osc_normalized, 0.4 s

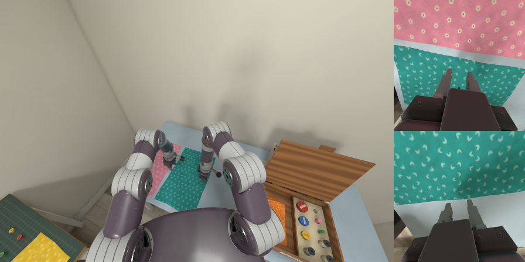R 393 -115 83, -1 0 -100, 88 -47 -1, 37. L 505 100 84, 0 0 -100, 86 -52 1, 37. Base. Camera 24 -11 936, 68 -9 -73, -14 -99 0

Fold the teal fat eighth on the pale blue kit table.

[-0.006, -0.006, -0.005, 0.001, 0.002, -0.029, 0.21, 0.015, -0.003, -0.011, 0.000, -0.001, 0.033, 0.22, 0.000, 0.000, 0.000]
